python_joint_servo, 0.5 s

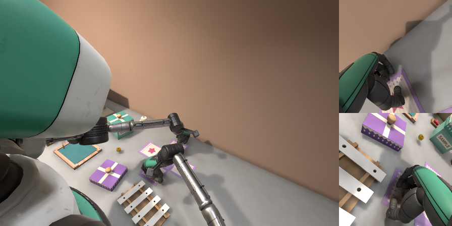R joints 46 19 -62 94 57 -72 -26, 404 57 0, -2 -14 -99, 8 99 -14, 16, tips 17 25 106, 17 68 107, 6 44 75, -10 40 66, -22 40 59. L joints 65 8 -65 48 36 -59 40, 655 47 -2, -11 1 -99, -99 4 11, 17, tips 17 -24 106, 17 -70 108, 6 -43 74, -10 -40 66, -21 -39 60. Torso joints 274. Base. Camera 53 -205 628, 73 42 -54, 53 -85 6
right.servo_j([0.799, 0.335, -1.087, 1.639, 0.998, -1.250, -0.461])
right.gripper.move(0.016)
right.move_thumb(0.017, 0.025, 0.106)
right.move_index(0.017, 0.068, 0.107)
right.move_middle(0.006, 0.044, 0.075)
right.move_ring(-0.010, 0.040, 0.066)
right.move_little(-0.022, 0.040, 0.059)
left.servo_j([1.139, 0.133, -1.141, 0.832, 0.626, -1.027, 0.694])
left.gripper.move(0.017)
left.move_thumb(0.017, -0.024, 0.106)
left.move_index(0.017, -0.070, 0.108)
left.move_middle(0.006, -0.043, 0.074)
left.move_ring(-0.010, -0.040, 0.066)
left.move_little(-0.021, -0.039, 0.060)
torso.move(0.274)
base.move(0.000, 0.000, 0.000)

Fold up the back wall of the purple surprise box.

right.servo_j([0.797, 0.331, -1.096, 1.622, 0.988, -1.249, -0.463])
right.gripper.move(0.019)
right.move_thumb(0.017, 0.024, 0.106)
right.move_index(0.016, 0.075, 0.110)
right.move_middle(0.006, 0.044, 0.074)
right.move_little(-0.021, 0.040, 0.059)
left.servo_j([1.137, 0.174, -1.132, 0.927, 0.630, -1.100, 0.716])
left.move_thumb(0.017, -0.025, 0.106)
left.move_index(0.016, -0.069, 0.108)
left.move_middle(0.006, -0.044, 0.074)
